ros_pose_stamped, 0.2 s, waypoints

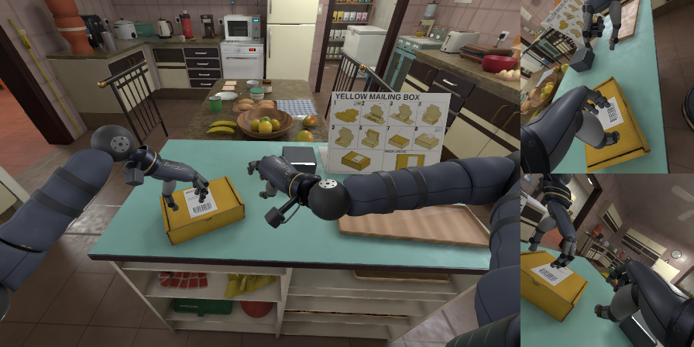R 530 -154 158, 56 20 -81, 77 23 59, 32, tips 15 14 125, 15 80 125, 7 44 74, -10 40 66, -21 39 59. L 565 30 112, -7 3 -100, -21 98 4, 56, tips 15 -14 125, 21 -81 126, 4 -90 127, -13 -80 122, -28 -82 109. Base. Head -19 40. Camera 132 -29 538, 73 -25 -64, -32 -95 0
right_pose: {position: {x: 0.5298, y: -0.1544, z: 0.1578}, orientation: {x: 0.565, y: 0.764, z: 0.258, w: 0.173}}
right_gripper: {position: 0.0323}
right_thumb: {thumb_x: 0.0152, thumb_y: 0.0142, thumb_z: 0.1247}
right_index: {index_x: 0.0152, index_y: 0.0795, index_z: 0.1253}
right_middle: {middle_x: 0.0065, middle_y: 0.0435, middle_z: 0.0740}
right_ring: {ring_x: -0.0100, ring_y: 0.0403, ring_z: 0.0657}
right_little: {little_x: -0.0211, little_y: 0.0391, little_z: 0.0594}
left_pose: {position: {x: 0.5646, y: 0.0296, z: 0.1119}, orientation: {x: 0.105, y: -0.994, z: -0.019, w: 0.033}}
left_gripper: {position: 0.0561}
left_thumb: {thumb_x: 0.0148, thumb_y: -0.0144, thumb_z: 0.1245}
left_index: {index_x: 0.0205, index_y: -0.0812, index_z: 0.1256}
left_middle: {middle_x: 0.0042, middle_y: -0.0898, middle_z: 0.1272}
left_ring: {ring_x: -0.0130, ring_y: -0.0798, ring_z: 0.1216}
left_little: {little_x: -0.0279, little_y: -0.0820, little_z: 0.1093}
base: {forward: 0.0000, left: 0.0000, turn_left: 0.000}
head: {pan: -0.326, tilt: 0.696}

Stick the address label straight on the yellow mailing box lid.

right_pose: {position: {x: 0.5290, y: -0.1534, z: 0.1583}, orientation: {x: 0.565, y: 0.764, z: 0.258, w: 0.174}}
right_gripper: {position: 0.0324}
right_thumb: {thumb_x: 0.0153, thumb_y: 0.0142, thumb_z: 0.1247}
right_index: {index_x: 0.0152, index_y: 0.0796, index_z: 0.1257}
right_middle: {middle_x: 0.0065, middle_y: 0.0436, middle_z: 0.0740}
right_ring: {ring_x: -0.0100, ring_y: 0.0403, ring_z: 0.0652}
right_little: {little_x: -0.0207, little_y: 0.0391, little_z: 0.0593}
left_pose: {position: {x: 0.5584, y: 0.0682, z: 0.1337}, orientation: {x: 0.148, y: -0.989, z: -0.003, w: 0.021}}
left_gripper: {position: 0.0505}
left_thumb: {thumb_x: 0.0149, thumb_y: -0.0139, thumb_z: 0.1245}
left_index: {index_x: 0.0214, index_y: -0.0790, index_z: 0.1255}
left_middle: {middle_x: 0.0041, middle_y: -0.0798, middle_z: 0.1252}
left_ring: {ring_x: -0.0130, ring_y: -0.0800, ring_z: 0.1216}
left_little: {little_x: -0.0278, little_y: -0.0823, little_z: 0.1093}
base: {forward: 0.0000, left: 0.0000, turn_left: 0.001}
